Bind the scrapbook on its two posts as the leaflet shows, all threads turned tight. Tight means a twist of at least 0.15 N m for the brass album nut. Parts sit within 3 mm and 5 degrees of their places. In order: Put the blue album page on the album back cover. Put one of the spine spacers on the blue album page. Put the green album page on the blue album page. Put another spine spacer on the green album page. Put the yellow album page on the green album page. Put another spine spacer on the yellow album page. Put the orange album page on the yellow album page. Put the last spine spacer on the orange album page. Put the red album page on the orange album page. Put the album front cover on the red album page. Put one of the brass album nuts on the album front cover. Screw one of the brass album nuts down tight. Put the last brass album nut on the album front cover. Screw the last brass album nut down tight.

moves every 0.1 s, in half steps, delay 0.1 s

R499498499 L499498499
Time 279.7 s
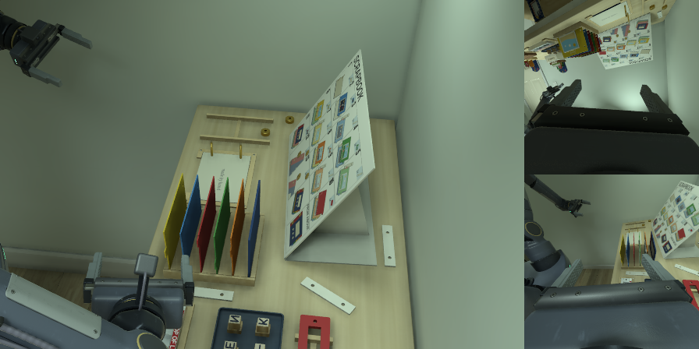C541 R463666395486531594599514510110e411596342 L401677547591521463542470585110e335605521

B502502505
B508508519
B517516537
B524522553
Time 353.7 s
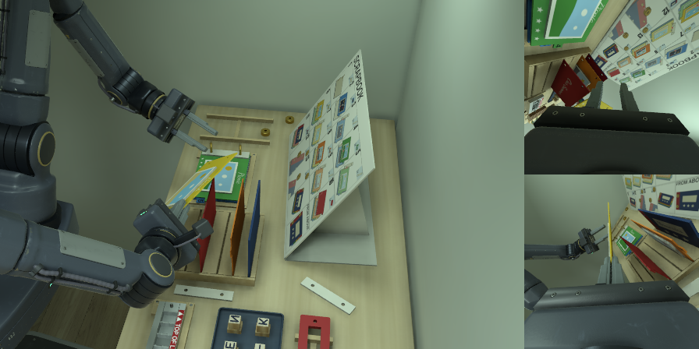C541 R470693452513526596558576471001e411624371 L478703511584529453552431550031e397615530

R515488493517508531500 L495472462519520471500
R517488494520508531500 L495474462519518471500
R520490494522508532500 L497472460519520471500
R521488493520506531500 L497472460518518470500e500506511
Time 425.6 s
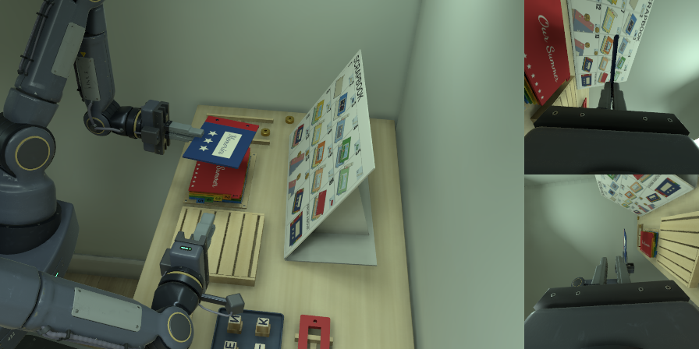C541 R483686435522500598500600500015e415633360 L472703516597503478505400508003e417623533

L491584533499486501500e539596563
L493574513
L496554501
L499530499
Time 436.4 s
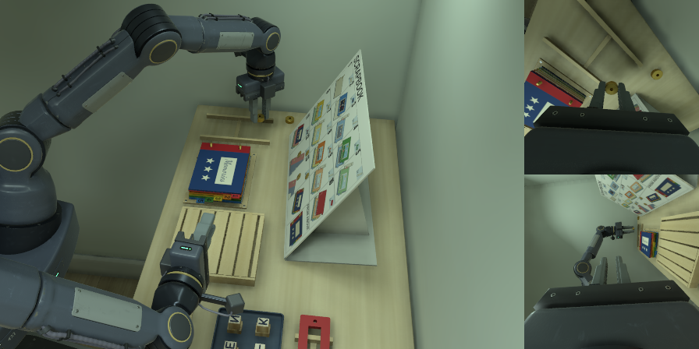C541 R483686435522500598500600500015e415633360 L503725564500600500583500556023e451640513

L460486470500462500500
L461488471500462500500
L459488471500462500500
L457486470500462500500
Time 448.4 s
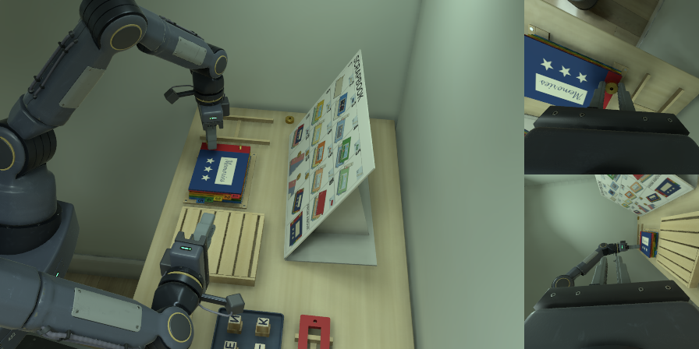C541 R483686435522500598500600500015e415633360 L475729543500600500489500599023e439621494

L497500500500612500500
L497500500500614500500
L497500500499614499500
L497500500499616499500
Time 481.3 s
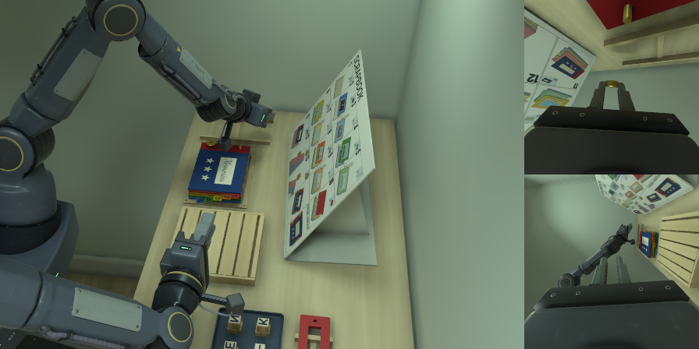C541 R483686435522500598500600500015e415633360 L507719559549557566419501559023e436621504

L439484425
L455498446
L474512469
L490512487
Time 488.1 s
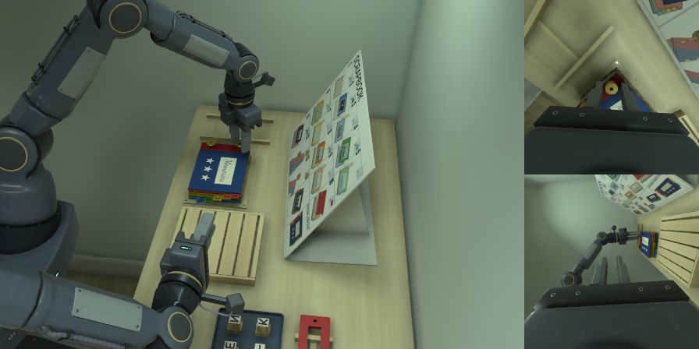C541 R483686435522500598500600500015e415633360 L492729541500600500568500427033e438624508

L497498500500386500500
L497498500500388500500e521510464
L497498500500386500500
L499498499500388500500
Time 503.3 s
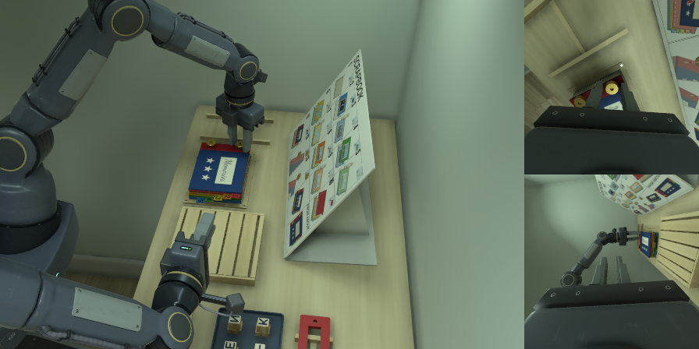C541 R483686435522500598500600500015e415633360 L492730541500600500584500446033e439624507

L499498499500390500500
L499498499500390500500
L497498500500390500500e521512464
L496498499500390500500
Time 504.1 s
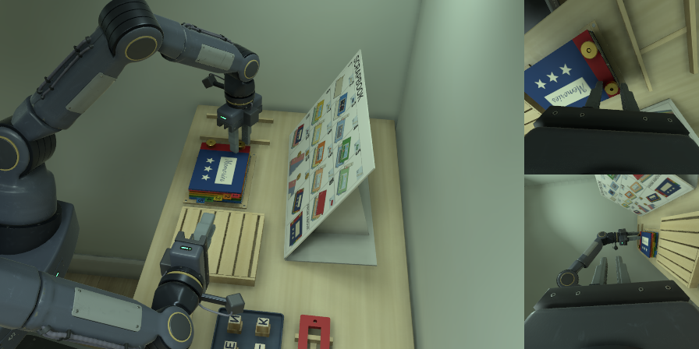C541 R483686435522500598500600500015e415633360 L492730541500600500556500583033e446628495

L497498500
hold
L497498500500500500468
hold
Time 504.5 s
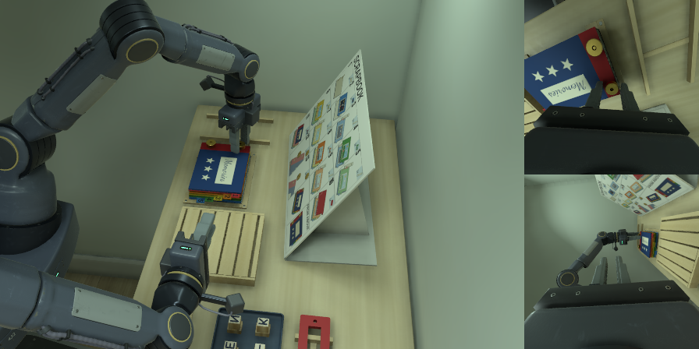C541 R483686435522500598500600500015e415633360 L492730541500600500552500585033e446628494

hold
hold
L499498499501508499500
L497498497500544500500
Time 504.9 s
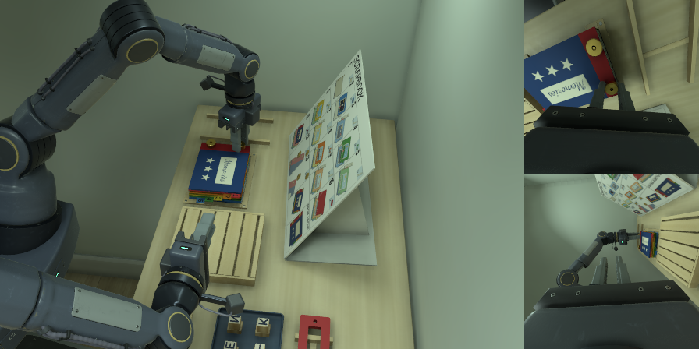C541 R483686435522500598500600500015e415633360 L492730541500600500552500585023e446628494

L497498497500586500500
L496498499500606500500
L496498499500610500500
L497498500500608500500
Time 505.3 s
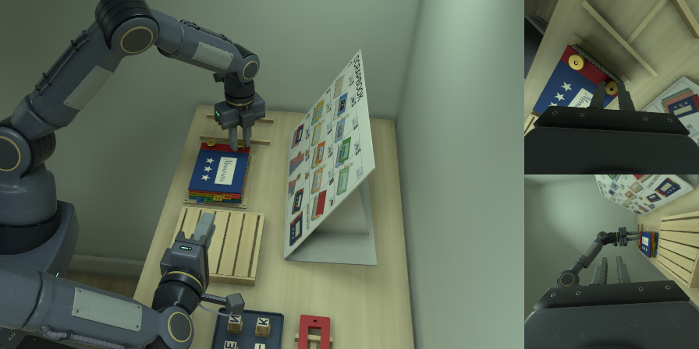C541 R483686435522500598500600500015e415633360 L492730541500600500591500541023e444626498

L497498500500612500500
L496498499500610500500
L496498499500612500500
L496498499499610501500
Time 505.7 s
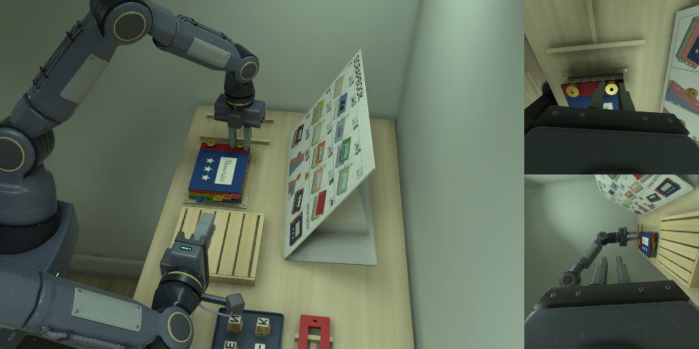C541 R483686435522500598500600500015e415633360 L492730541500600501593500463023e440624505

L496498499499610501500
L496498499500612500500
L496498499500610500500
L496498499500610500500
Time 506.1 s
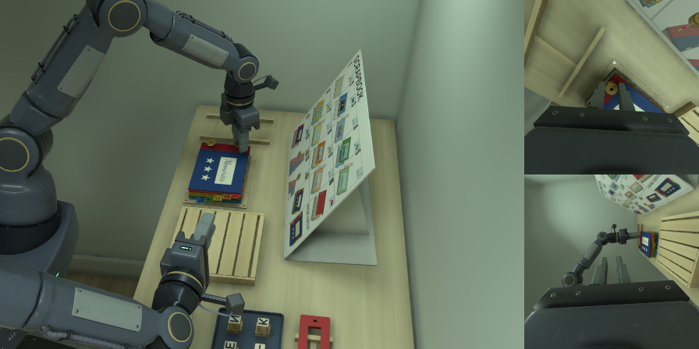C541 R483686435522500598500600500015e415633360 L492730541500600500538500408023e437624511

L496498499500610500500
L496498499500610500500
L496498499500612500500
L494498500500612500500
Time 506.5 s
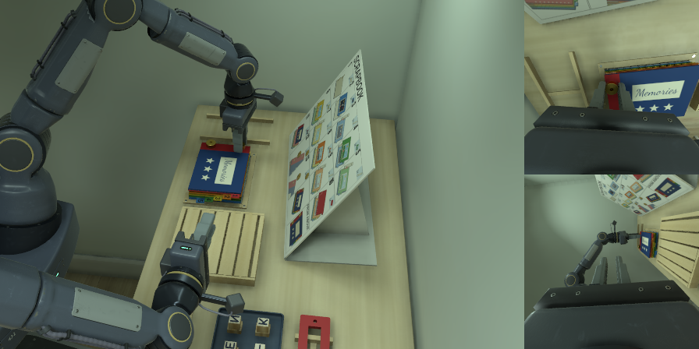C541 R483686435522500598500600500015e415633360 L492730541500600500461500408023e434624516

L494498500500610500500
L496498501500610500500
L497498500500608500500
L497498500500610500500e496504513
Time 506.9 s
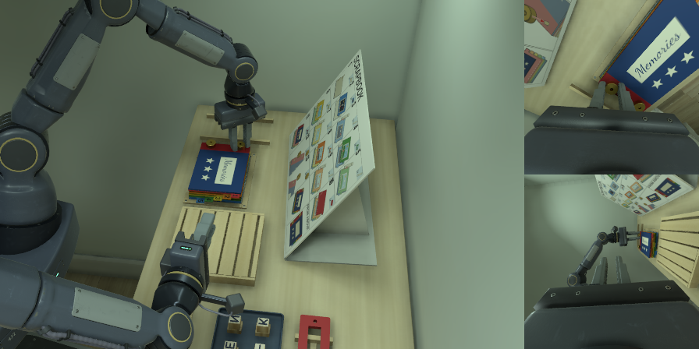C541 R483686435522500598500600500015e415633360 L492730541500600500407500464023e432625521

L496498499500608500500
L496498499501610499500
L497498500501610499500
L497498500500612500500
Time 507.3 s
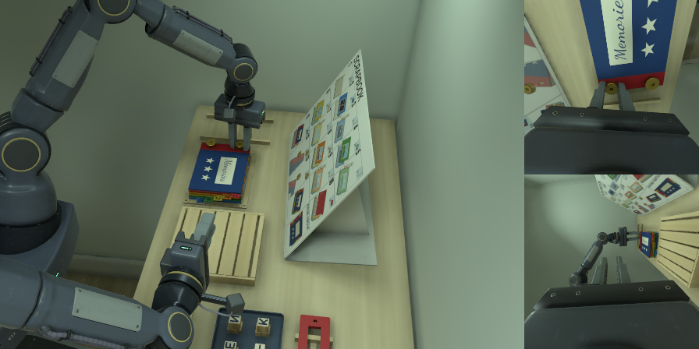C541 R483686435522500598500600500015e415633360 L492730541500600500409500541023e430626524

L497498500500604500500
L497498500500566500500
L497498500500524500500
L496498499500504500500
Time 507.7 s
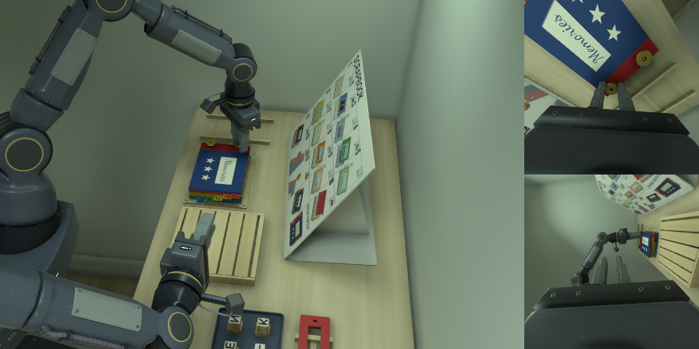C541 R483686435522500598500600500015e415633360 L492730541500600500448500585023e429627527

hold
L496498499500500500510
hold
hold
hold
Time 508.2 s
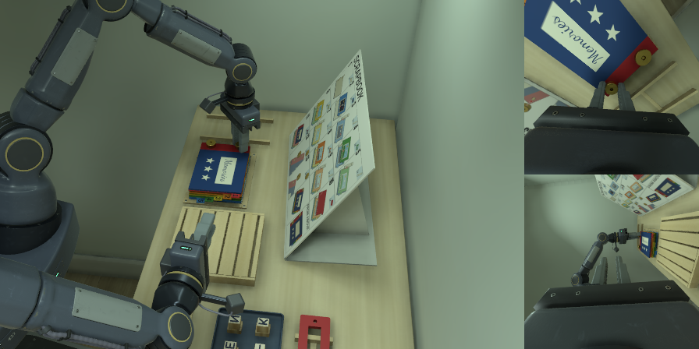C541 R483686435522500598500600500015e415633360 L492730541500600500448500586025e429627528

L499498499500492500500
L499498499500456500500
L499498499500416500500
L500496497500396500500
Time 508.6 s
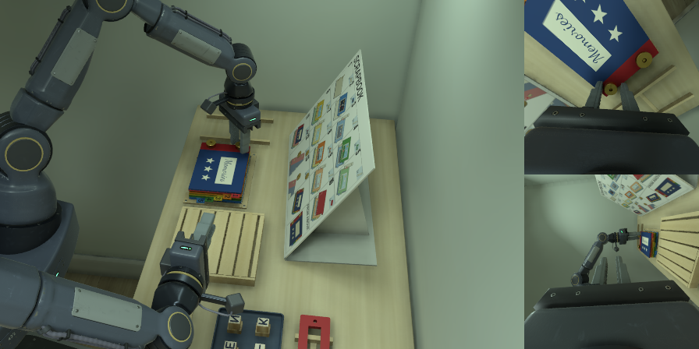C541 R483686435522500598500600500015e415633360 L492730541500600500438500578033e429627527

L499496499500390500500
L499498499500388500500
L499498499500392500500
L499498499500392500500
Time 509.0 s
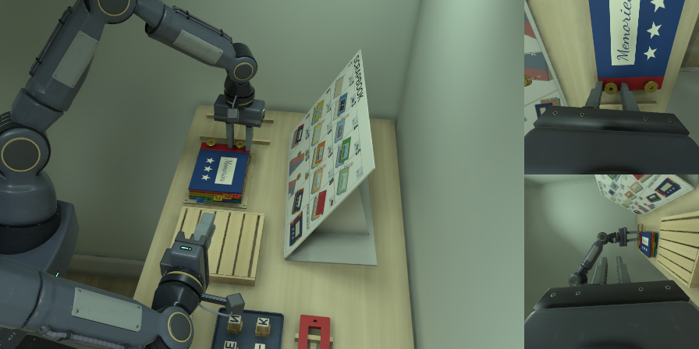C541 R483686435522500598500600500015e415633360 L492730541500600500401500512033e431625523

L497498500501392501500
L496498499501392501500
L499498499500390500500
L499498499500392500500
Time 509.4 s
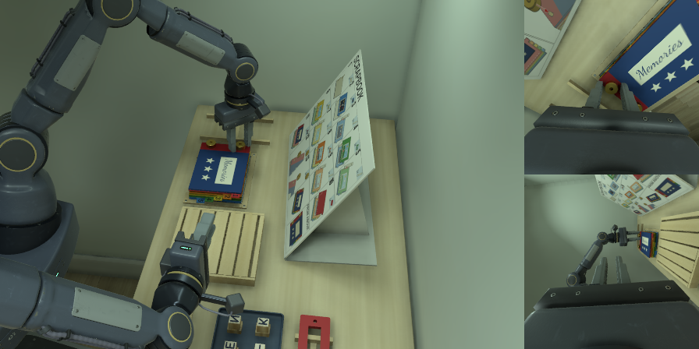C541 R483686435522500598500600500015e415633360 L492730541500600500421500438033e433625519

L499498499500392500500
L499498499500390500500
L497498500500390500500
L497498500500392500500
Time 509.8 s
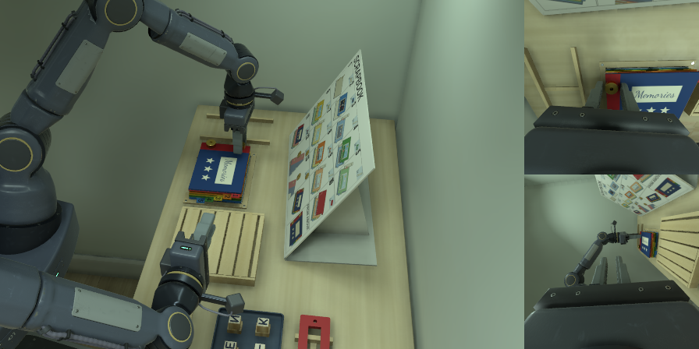C541 R483686435522500598500600500015e415633360 L492730541500600500489500401033e435624515

L497498497500390500500
L497498497500390500500
L499498499500392500500
L499496499500392500500e519506466
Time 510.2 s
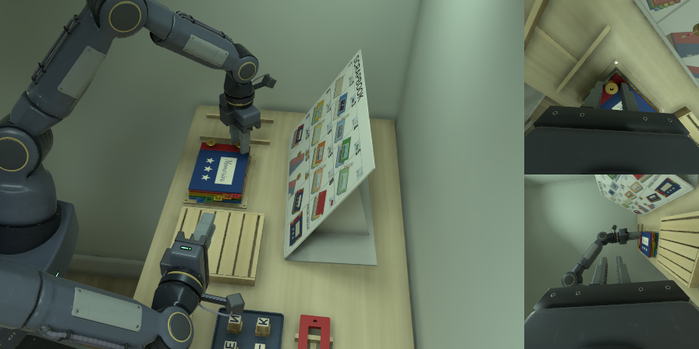C541 R483686435522500598500600500015e415633360 L492730541500600500563500422033e438624510

L499496499500392500500
L499498499500392500500
L497498500500390500500
L497498500500392500500
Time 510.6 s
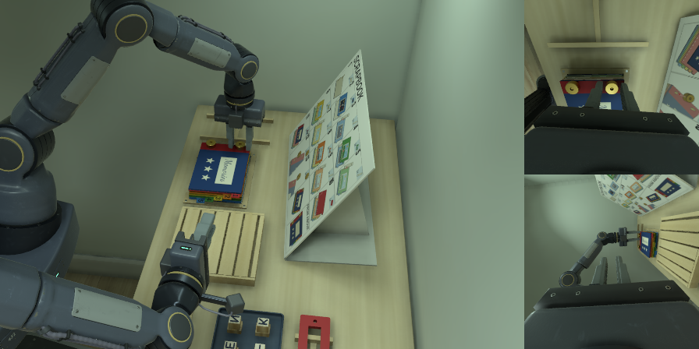C541 R483686435522500598500600500015e415633360 L492730541500600500600500490033e441625503

L499498499500390500500
L499498499500390500500
L499498499500400500500
L497498500500434500500
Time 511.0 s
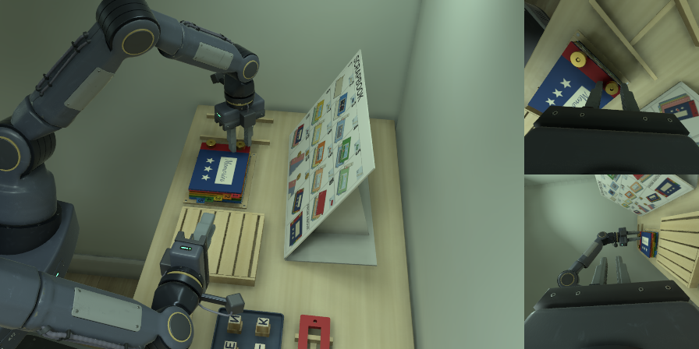C541 R483686435522500598500600500015e415633360 L492730541500600500577500564033e445627497

hold
L497498500
hold
hold
hold
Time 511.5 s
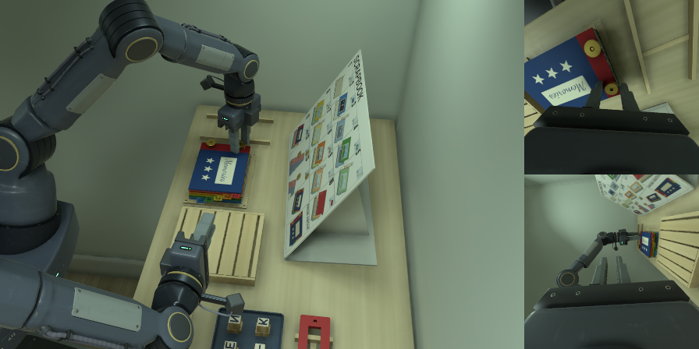C541 R483686435522500598500600500015e415633360 L492730541500600500555500583033e446628494

L497498500500500500467
hold
hold
hold
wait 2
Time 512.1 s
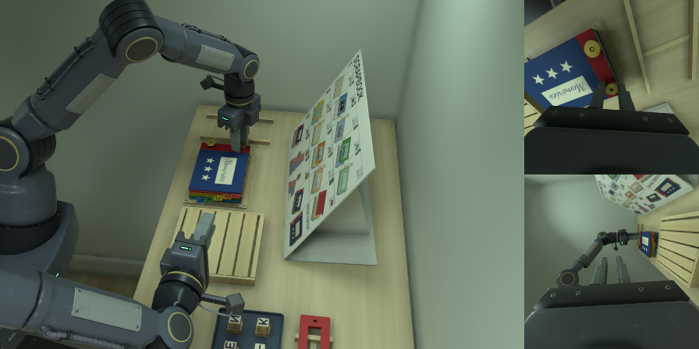C541 R483686435522500598500600500015e415633360 L492730541500600500555500583023e446628494

L499498499500524500500
L499498499500566500500
L499498499500598500500
L497498497500606500500
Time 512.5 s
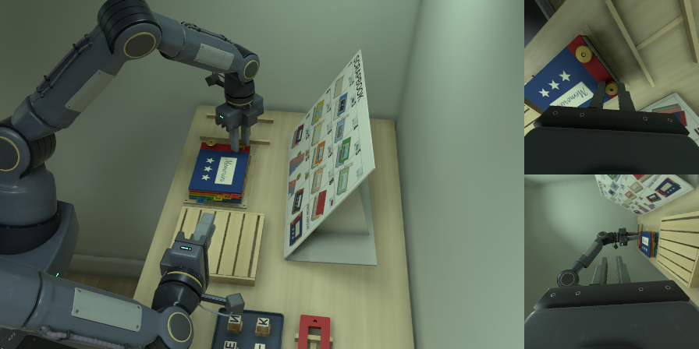C541 R483686435522500598500600500015e415633360 L492730541500600500578500562023e445627496

L497498497500606500500
L497498497500610500500
L497498497500610500500
L496498499500608500500
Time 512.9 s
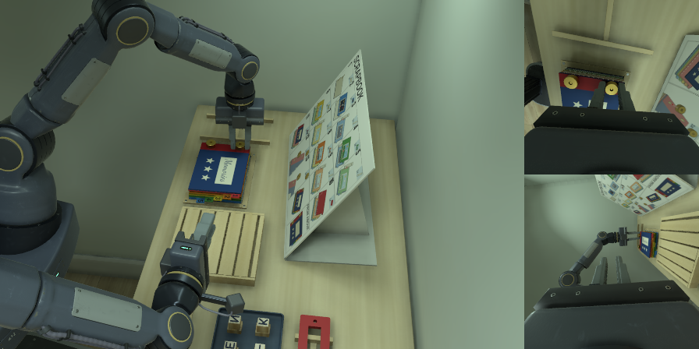C541 R483686435522500598500600500015e415633360 L492730541500600501599500489023e441625503

L496498499500610500500
L496498499499608501500
L496498499499610501500
L496498499500608500500
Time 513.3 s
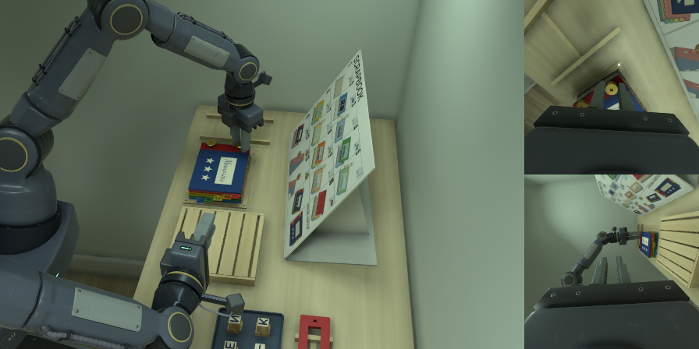C541 R483686435522500598500600500015e415633360 L492730541500600500562500422023e438624509

L496498499500610500500
L496498499500610500500
L494498500499608501500
L494498500500610500500
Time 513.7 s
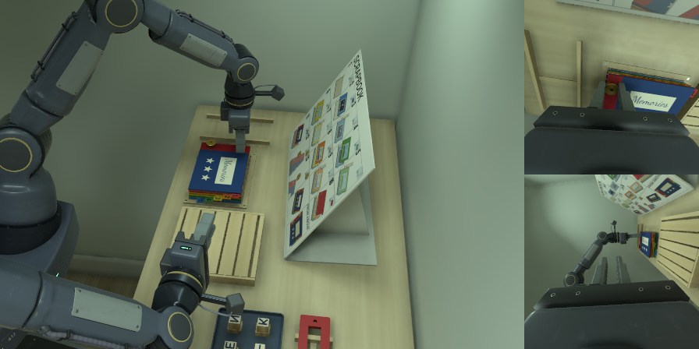C541 R483686435522500598500600500015e415633360 L493730541500600500487500401023e435624514

L494498500500608500500
L494498500500608500500
L494498500500610500500
L494498500500610500500
